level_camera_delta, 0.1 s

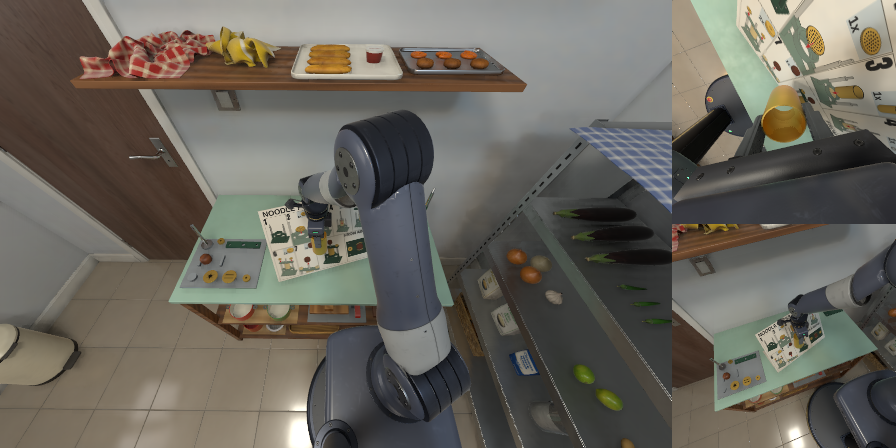R -56 629 439, 0 100 0, 1 0 100, 54. Base. Head 0 52. Camera 848, 0 79 62, 100 0 0

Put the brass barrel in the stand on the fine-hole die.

R503499500500500500490 B500458501
